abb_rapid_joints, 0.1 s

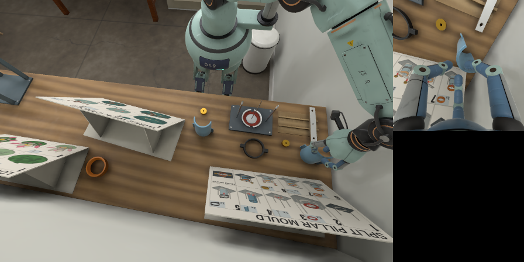R joints -40 49 61 -6 65 -36, 486 410 128, 0 -1 -100, 21 98 -1, 27, tips 0 -22 146, 19 11 146, -19 11 146. Torso joints 281. Base. Camera 673 51 731, -32 -11 -94, -16 99 -6
MoveAbsJ [-39.8,48.7,61.1,-5.8,64.6,-35.7], vmax, fine, tool0;
g_MoveTo 27.3;
Set_thumb [0.0,-21.8,146.3];
Set_index [18.8,10.7,146.0];
Set_middle [-18.7,10.6,146.3];
Set_torso [281.3];
Set_base [0.0,0.0,0.0];

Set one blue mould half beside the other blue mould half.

MoveAbsJ [-39.6,49.7,61.9,-5.9,62.7,-35.6], vmax, fine, tool0;
g_MoveTo 27.1;
Set_index [18.9,10.7,145.9];
Set_middle [-18.8,10.8,146.3];
Set_base [-0.1,-0.1,0.0];
